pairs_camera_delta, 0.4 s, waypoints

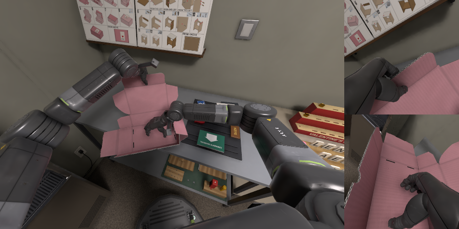R -89 115 650, -1 68 73, -99 -12 11, 80, tips 15 -1 124, 21 94 126, 4 94 125, -12 95 121, -27 94 107. L -136 -172 607, 10 47 88, 7 88 -48, 0, tips 15 -41 124, 20 -53 125, 5 -52 125, -13 -50 122, -27 -49 108. Base. Head -12 44. Camera 1381, 1 -68 -73

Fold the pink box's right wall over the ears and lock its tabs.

R: position x=+0 y=+10 z=+11 grip=-1 thumb thumb_x=+0 thumb_y=+0 thumb_z=+0 index index_x=+0 index_y=+0 index_z=+0 middle middle_x=+0 middle_y=+1 middle_z=+1 ring ring_x=+0 ring_y=+0 ring_z=+0 little little_x=+0 little_y=+2 little_z=+0 | L: position x=+0 y=+8 z=+9 thumb thumb_x=+3 thumb_y=-34 thumb_z=-18 index index_x=-1 index_y=+22 index_z=-12 middle middle_x=+0 middle_y=+10 middle_z=-5 ring ring_x=+1 ring_y=+3 ring_z=-1 little little_x=+0 little_y=+0 little_z=+0 | base forward=+0 left=+0 turn_left=+0.0
